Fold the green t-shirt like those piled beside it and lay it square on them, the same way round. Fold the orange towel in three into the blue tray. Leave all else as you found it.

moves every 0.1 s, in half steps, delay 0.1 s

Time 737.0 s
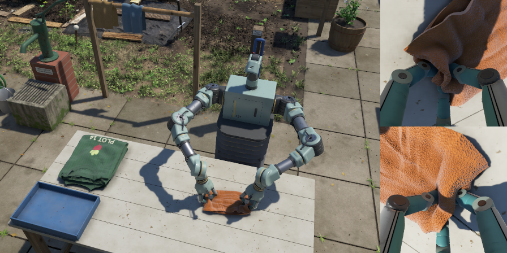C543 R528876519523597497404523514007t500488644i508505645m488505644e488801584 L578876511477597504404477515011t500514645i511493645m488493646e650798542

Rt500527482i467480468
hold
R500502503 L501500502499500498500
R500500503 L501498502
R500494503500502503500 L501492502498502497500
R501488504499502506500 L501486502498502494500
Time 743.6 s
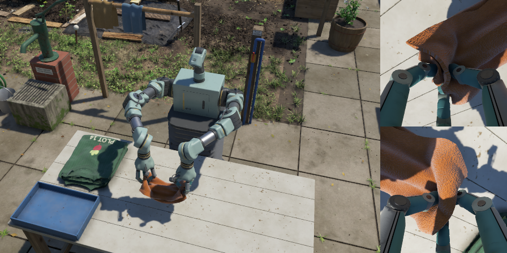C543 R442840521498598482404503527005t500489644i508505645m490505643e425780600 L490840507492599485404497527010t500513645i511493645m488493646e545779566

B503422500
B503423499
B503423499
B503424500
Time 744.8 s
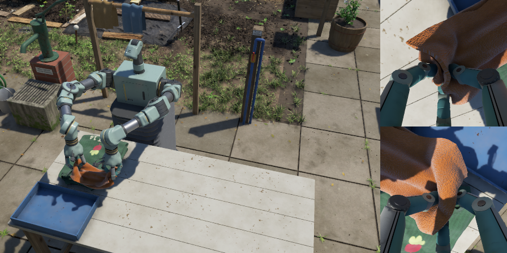C543 R357840541498598482404503527005t500489644i508505645m490505643e344780619 L405840527492599485404497528010t500513645i511493645m488493646e464779585

B502451500
B502455500
B502460500
B501466500
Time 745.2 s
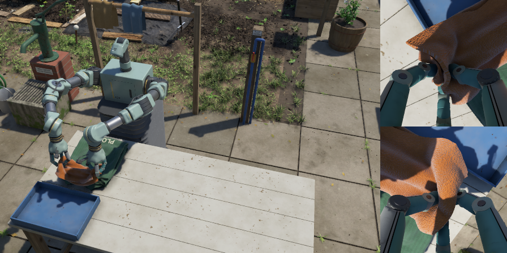C543 R338840545498598482404503527005t500489644i508505645m490505643e323780624 L386840532492599485404497528010t500513645i511493645m488493646e444779590

B501472500
B501478500
B501484500
B500490500
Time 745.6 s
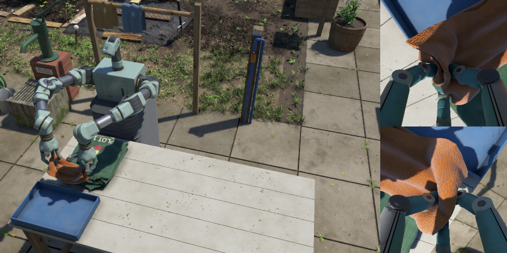C543 R327840548498598482404503527005t500489644i508505645m490505643e311780627 L375840535492599485404497528010t500513645i511493645m488493646e432779593

hold
hold
hold
hold
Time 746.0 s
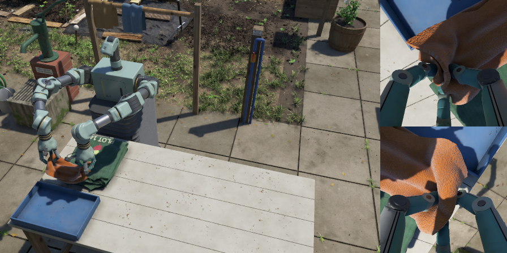C543 R326840548498598482404503527005t500489644i508505645m490505643e309780628 L374840535492598485404497528010t500513645i511493645m488493646e429779594

hold
hold
hold
R500498500498500501500 L500498500498500501500
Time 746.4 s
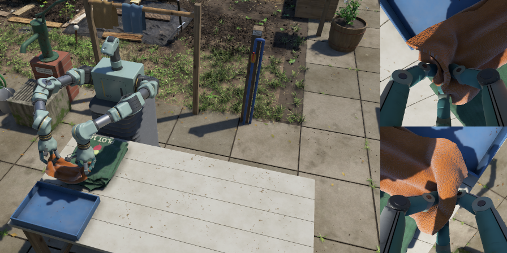C543 R326840548498598482404503527005t500489644i508505645m490505643e309780628 L373840535492599485404497528010t500513645i511493645m488493646e429779594

R497498492496500501500 L499498491496500501500
R493500480491500501500 L494500482491500501500
R489502471487500502500 L489500471487500502500
R485502462483498504500 L488502462483500504500
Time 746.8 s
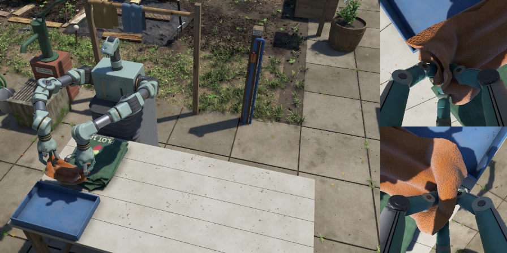C543 R325840546498598480404503527005t500489644i508505645m490505643e309780627 L373840533492598482404497528010t500513645i511493645m488493646e428780594

R483504456482498506500 L485502454482500506500
R483504451479498505500 L484504450479500505500
R483506448479500505500 L483506448477500506500
R481506449479500505500 L484508450477500506500
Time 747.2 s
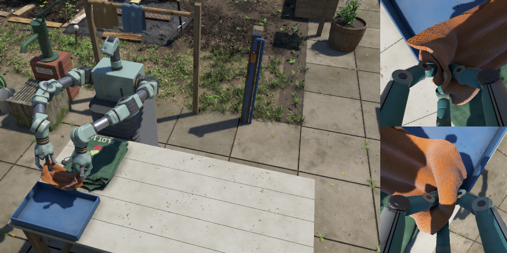C543 R322841537495595468403503525005t500489644i508505645m490505643e311784625 L369841523488595471404497528010t500513645i511493645m488494645e424784593

R484510453479500505500 L486508453477498506500
R484512457477500506500 L489512456479500505500
R486518459477500506500 L488516459479500505500
R487524460477500506500 L488526462479500505500
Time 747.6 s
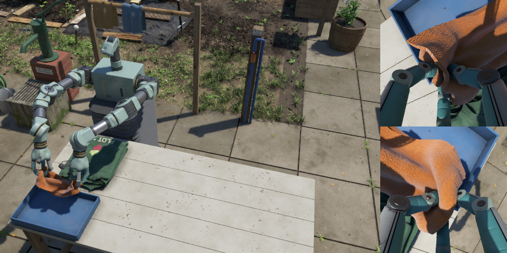C543 R319843529492591459403503525005t500489644i508505645m490504643e312788624 L367843516486591461404497528010t500513645i511493645m489494645e423787592

R487532460477500506500 L488532462477500506500
R489538464477500506500 L491538463476500505500
R490540465479500505500 L492542464477500506500
R491542470481500504500 L492542469481500504500
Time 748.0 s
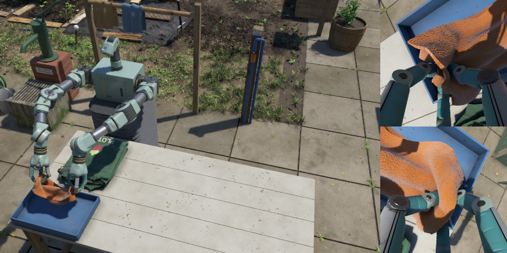C543 R316848521489585448403503525005t500489644i507505645m490504643e312793622 L364848508483585450404497528009t500513645i511493645m489494645e421792591

R492540474483500504500 L494542475483500504500
R493540480485500503500 L495540479487500502500
R496538483490500503500 L497538482490500503500
R497540485491500501500m531483473 L498540487491500501500
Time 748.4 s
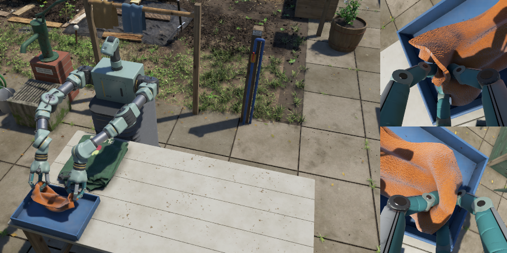C543 R315856516487580441403503525005t500489644i507505645m490504643e311799621 L363856503481580443404497528009t500513645i511494645m489494645e420799590

R496540488492500503500 L499540488491500501500
R496542491492500503500 L497542490
R496540491 L499538491494502502500m535520468
R497536492494500502500 L498536494494502502500
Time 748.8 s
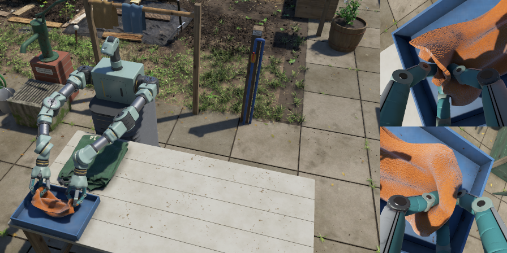C543 R314864513486577438403503524005t500489644i507505645m490504643e314807620 L362864499480577440404498528009t500513645i510494645m489494645e417807591

R499530496 L502530496
R500522500496500501500 L502522499496500501500
R500514503 L501514502
L501506504
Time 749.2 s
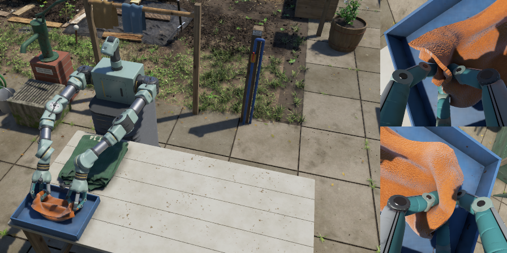C543 R313868511486576436403503524005t500489644i507505645m490504643e316811619 L361868498479576438404497529009t500513645i510494645m489494645e416811591

R501500504
hold
hold
hold
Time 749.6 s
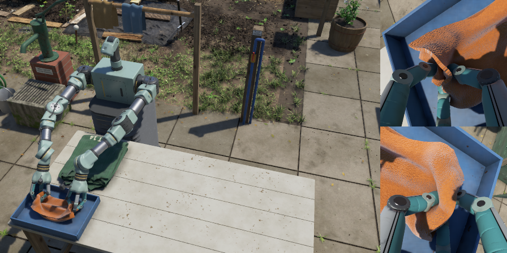C543 R313869511486576436403503524005t500489644i507505645m490504643e316812619 L361869498479576438404498529009t500513645i510494645m489494645e415812591

hold
hold
R501496509
R502496513
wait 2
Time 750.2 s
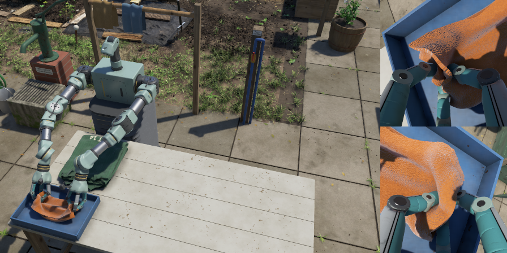C543 R314869511486576436403503524005t500489644i507505645m490504643e316812619 L361869498479576438404498529009t500513645i510494645m489494645e415812591

hold
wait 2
R501496504 L503500505498500501500
R500498503498500501500 L503502505
R501502502496500501500 L502504503496500501500
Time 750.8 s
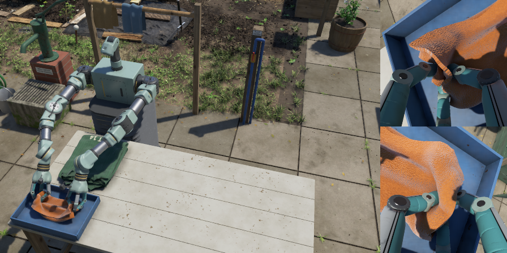C543 R313869511486576436403503524005t500489644i507505645m490504643e315811619 L361869497479576438404497529009t500513645i510494645m489494645e415812591

R500506500494500502500 L504506502494500502500
R497508500494500502500 L503508500494500502500
R497510500494500502500 L504508499494500502500
R499510498494500502500 L504510499494500502500
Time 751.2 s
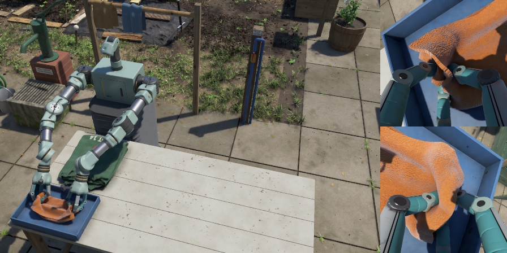C543 R313871510486574434403503524005t500489644i507505645m490504643e316814619 L361871496478574436404497529009t500513645i510494645m489494644e415814591

R499508498494500502500 L504508499493500500500
R499508498494500502500 L506510501493500500500
R500506500 L504508502
R498504501496500501500 L504508502496500501500
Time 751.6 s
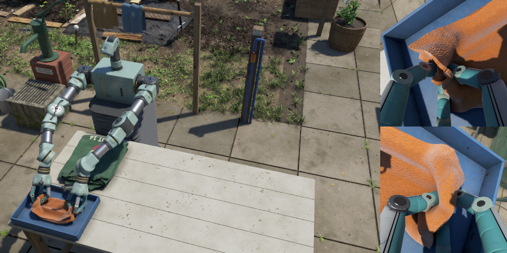C543 R313872509485572432403503524005t500488644i507505645m490504643e317816619 L361872495478571433404497529009t500513645i510494645m489494644e415815591

R501496509500500500500 L503496508500500500500
Ri467480467
hold
hold
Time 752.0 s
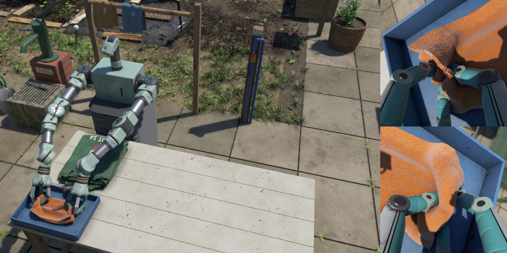C543 R313873509485571432403503524005t500488644i507505645m490504643e317816619 L361872495478571433404497529009t500513645i510494645m490494644e415816591

hold
hold
hold
R499488508498502501500 L506492508
R496482508t500520487i473484475m525487480 L510488507t500477485i472517475m529517476
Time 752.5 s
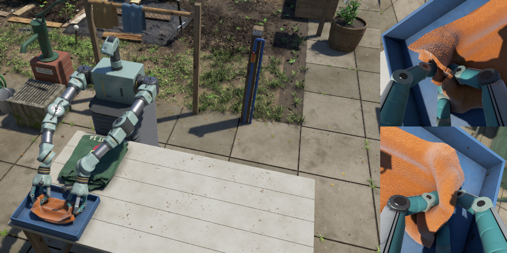C543 R313873509485572432403503524005t500488644i507505645m490504643e317816619 L361872495478571433404497529009t500513645i510494645m490494644e415815591

R493480510t500500497i494496492m505498495 L512486506t500497495i492505492m508505493
R493484510t500481502i517510501m484510503 L513486505t500517501i515492501m485492502
R493488510t500477503i524514502m479514504 L512488506t500521501i521488501m479487502
R493490507t500477503i526515503m477515504 L511490505t500522502i523486502m478486503
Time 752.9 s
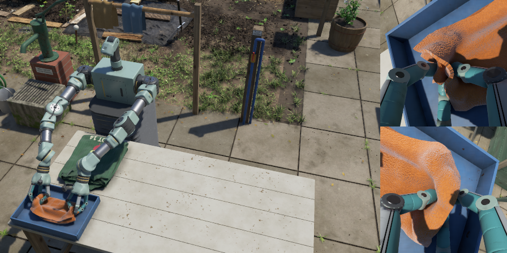C543 R311870509484571432403502525022t500477645i514508644m484509643e315814619 L363871495478571433404497529024t500523645i516491645m483491645e417814590

R494492509t500490501i513508501m488507502 L509490506t500511501i512493501m488492501
R494492509t500498500i504502500m496502500 L511490505t500502500i504498500m497498500
R494490509t500502500m501499500 L511490505t500498500i499500500
R494490509i499499500 L511492505
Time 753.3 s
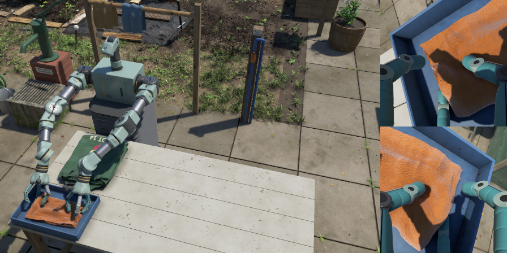C543 R310869509484571431403502525058t500463647i532519646m468518646e314813620 L364870495478571433404498529058t500537646i532482646m468481647e419812590

R494490509 L509492506
R494492509 L509492506
R494492509 L509490506
R494492509 L511490505
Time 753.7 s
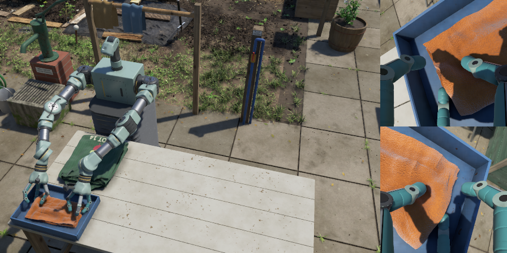C543 R309869510484571431403502525056t500464647i531518646m469518646e313813620 L365869494478571433404497529057t500536646i531482646m468482646e420812589

R494492509
L506494505
hold
hold
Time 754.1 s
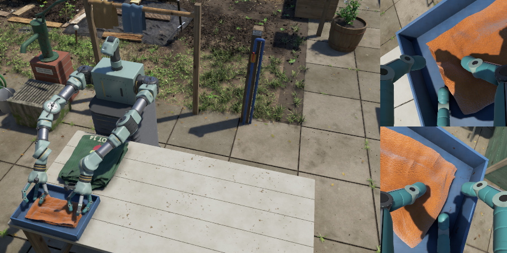C543 R308868510484571432403502525056t500464647i531518646m469518646e312812620 L366868494478571433404497529057t500536646i531482646m468482646e421811589

hold
hold
L503496508
L505496511
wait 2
L501496509
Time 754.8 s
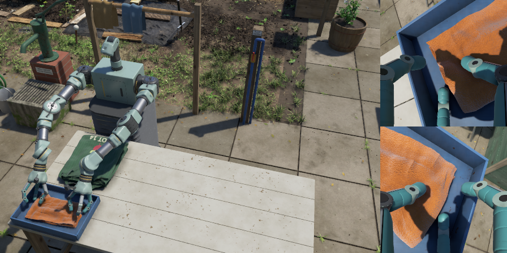C543 R308868510484571431403502525056t500464647i531518646m469518646e312812620 L366868494478571433404497529057t500536646i531482646m468482646e422810589

hold
hold
hold
R503490508 L502490506
R503482508499500498500 L502484506498498501500
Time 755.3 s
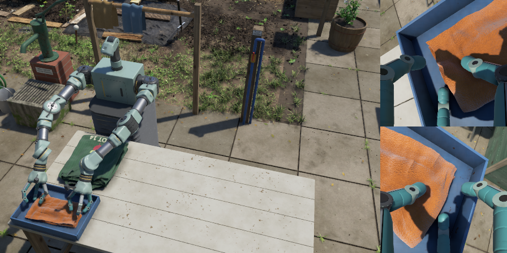C543 R308868510484571432403502525056t500464647i531518646m469518646e312812620 L366868495478571433404498529057t500536646i531482646m468482646e422810589

R500470507499502498500 L502472506500498503500
R500462507500504497500 L505464507501496504500
R502456506499506496500 L503458505501494504500
R502456506501506494500 L503456505501494504500
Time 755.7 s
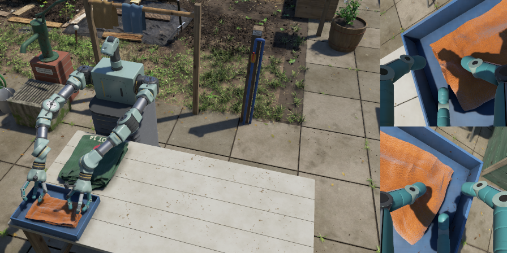C543 R307864510484571432403503526056t500464647i531518646m469518646e311810620 L366864495478571433404496527057t500536646i531482646m468482646e423808589

R502462506501506494500 L502462506501494504500
R502470506501508494500 L502468506502492506500
R505482507500508493500 L496476505500492507500
R507490507501510492500 L492484506501490509500
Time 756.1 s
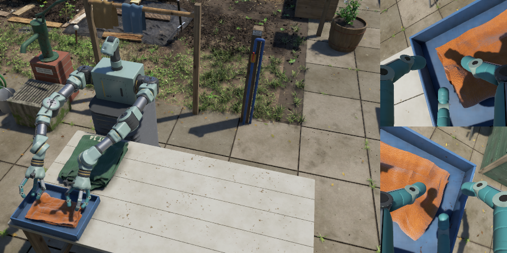C543 R308858510484572433405507530056t500464647i531518646m469518646e312807620 L366859495479571433403493523057t500536646i531482646m468482646e423805589

R514496510500512490500 L482490506500488510500
R523498511502516489500 L475492506501484512500
R529500514501518487500 L467492506502484513500
R530498515501518487500 L465492505502484513500
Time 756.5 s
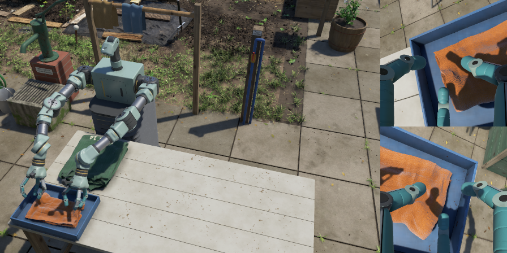C543 R310858510483573434408512537056t500464647i531518646m469518646e314806620 L363857494479570432402487516057t500536646i531482646m468482646e420805590

R530500515501516487500 L463492507502484513500
R528498515501514487500 L467494509501486512500
R524500513500510490500 L474496508501488509500
R517498510500508493500 L484494509500492507500
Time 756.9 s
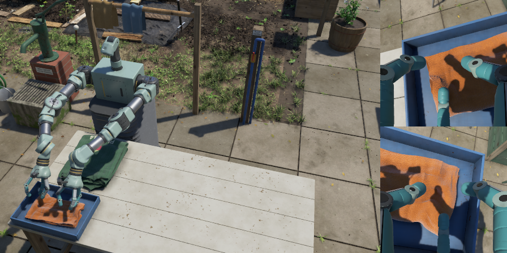C543 R315859511483575436413519545056t500464647i531518646m469518646e316805619 L357857494480570431402480507057t500536646i531482646m468482646e411808593

hold
L500496510
hold
hold
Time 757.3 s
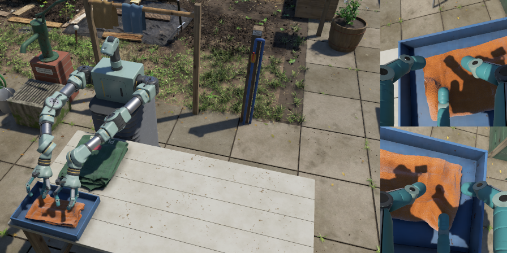C543 R316859512483575436414521547056t500464647i531518646m469518646e316804619 L355856494480569431403477505057t500536646i531482646m468482646e404811596

hold
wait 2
R502502506 L505502511
R502506506 L506508513500500503500
R499514506 L508518514499502506500
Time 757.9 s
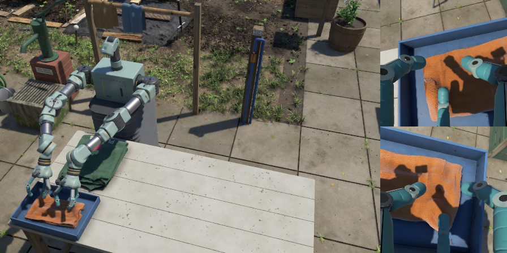C543 R316859512483575436414521547056t500464647i531518646m469518646e316804619 L355857494480569431403477505057t500536646i531482646m468482646e403812596

R498520504 L510526515501504509500
R498526501 L509530516501504509500
R498526501 L506532515503504510500
R498524504 L505528514501504509500
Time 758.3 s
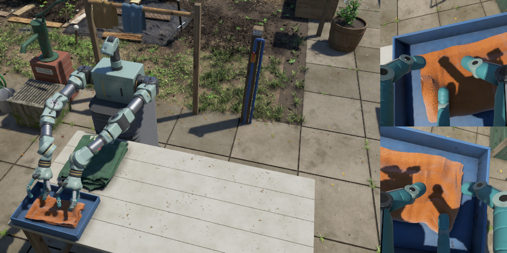C543 R316862511483575436414521547056t500464647i531518646m469518646e317807619 L355861495477569431404474506057t500536646i531482646m468482646e411811593

R496518505 L506522513500504507500
R497510507 L507512510
L509506506
R499500508 L516502501
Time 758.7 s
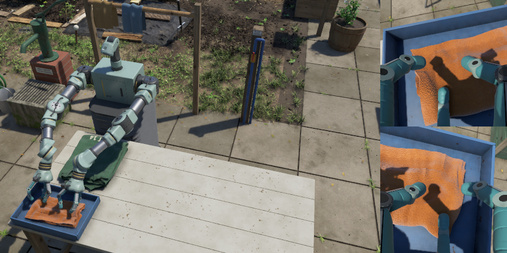C543 R315866511483575437414521547056t500464647i531518646m469518646e318810618 L355865496473568432405470508057t500536646i531482646m468482646e415812591

R499500508 L519500499
R499500508 L523498498
L524498500
L524498500
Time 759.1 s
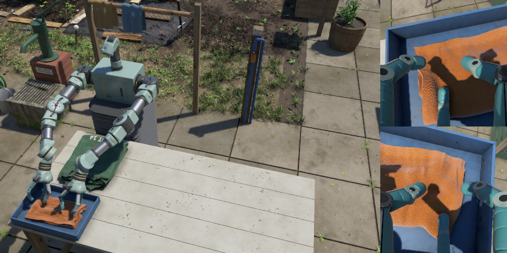C543 R315867511483575436414521547056t500464647i531518646m469518646e318810618 L358866495473568432405470508056t500536646i531482646m469482646e417813590

R500496507 L526498502
L526498502
Rm499501501 L527498503
R500496507 L527496503
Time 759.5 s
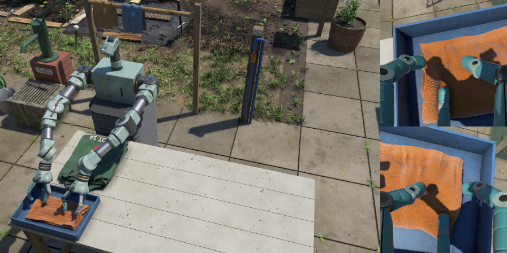C543 R315867511483575437414521547056t500464647i531518646m469517646e318810619 L361866494472568432405470508056t500536646i531482646m469483646e420812589

L527496503
L521496505
R500496507 L518496504
R499492508 L512492506m500498501
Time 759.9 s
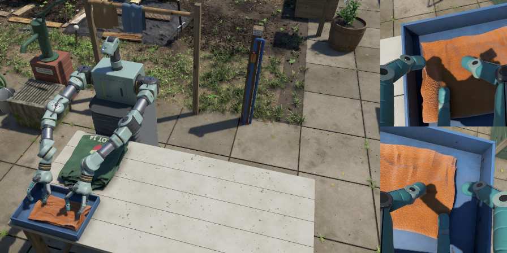C543 R315867511483575437414521547057t500464647i531518646m469518647e317810619 L365866493473568432405470508056t500536646i531482646m469483646e424811588

R499486508m500500499 L507484507
R499476508 L504474509
R500468510 L505466511
R501462509 L505460511
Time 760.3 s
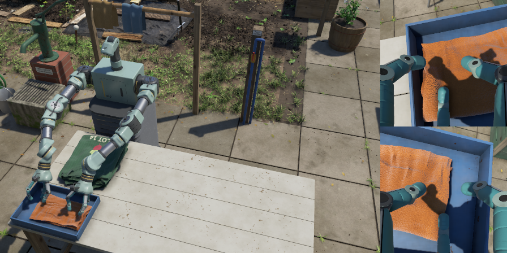C543 R314865511483575437414521547057t500464647i531518646m469518647e317809619 L366865493473568432405470508057t500536646i531482646m469481647e426809588

R500460510 L505458511m500501499
R501466509 L503464510
R500474510 L501472509
R500482507
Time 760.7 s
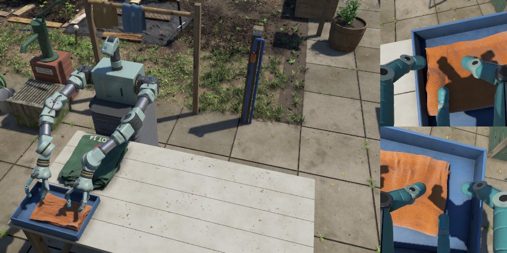C543 R314860512483575436414521547057t500464647i531518646m469518646e316805619 L367859494473568432405470508056t500536646i531482646m469482647e428805588

hold
hold
hold
hold
hold
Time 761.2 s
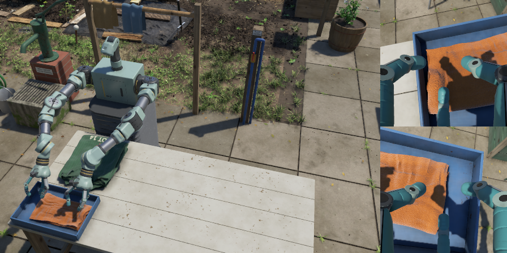C543 R314858512483575436414521547057t500464647i531518646m469518646e315804620 L367857494472568432405470508056t500536646i531482646m469482646e428804588

R504500502498500501500
R505504497496500501500
R509512489493500500500 L501496504498500501500
R511516485490500500500
R511520485490500500500 L500496503498498501500
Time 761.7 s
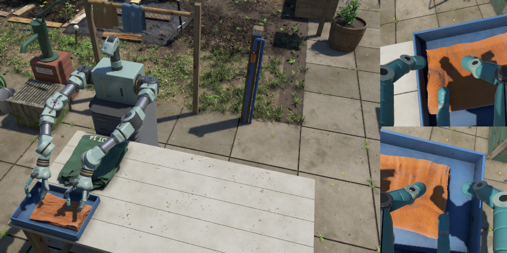C543 R315860509483573434414522547057t500464647i531518646m469518646e318807619 L367857494472568432405469508056t500536646i531482646m469482646e429804588

R508520487490500500500 L500496503497498502500
R507520493 L498494501
R505520497 L498494501496498501500
R504520502496498501500 L498494501496498501500
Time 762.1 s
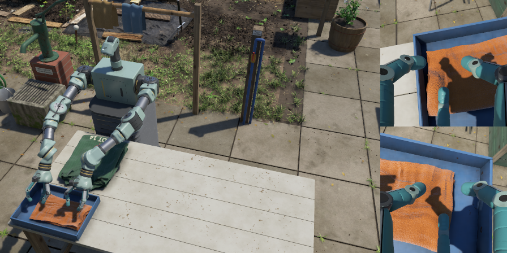C543 R316863506483571431414524546057t500464647i531518646m469518646e322811618 L367857493472567431405469508056t500536646i531482646m469482646e428804588

R503520505 L498496501
R500516507 L497494500496498501500
R500510507 L497494500497498502500
R499504508 L497494500497498502500
